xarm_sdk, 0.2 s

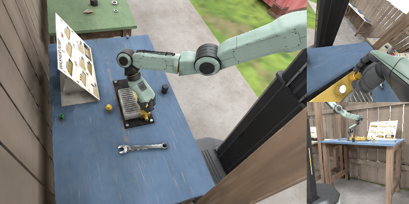R 542 -224 928, 1 0 -100, -44 90 0, 25, tips 19 33 148, 31 77 150, 8 78 149, -13 49 75. Base. Camera 788 372 1817, -26 -54 -80, -95 30 11
arm.set_servo_cartesian([542.2, -223.5, 927.6, -179.8, 0.3, -153.9])
arm.set_gripper_position(186)
arm.move_thumb(18.8, 33.1, 148.1)
arm.move_index(30.7, 77.2, 150.1)
arm.move_middle(8.3, 77.7, 149.5)
arm.move_ring(-13.4, 48.6, 74.9)
base.move(0.0, 0.0, 0.0)

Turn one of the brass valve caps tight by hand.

arm.set_servo_cartesian([542.3, -223.2, 928.0, -179.7, 0.3, -153.9])
arm.set_gripper_position(79)
arm.move_thumb(20.9, 44.5, 145.7)
arm.move_index(29.7, 71.3, 149.0)
arm.move_middle(8.2, 73.7, 148.1)
arm.move_ring(-13.4, 49.1, 72.0)
base.move(0.1, 0.0, 0.0)
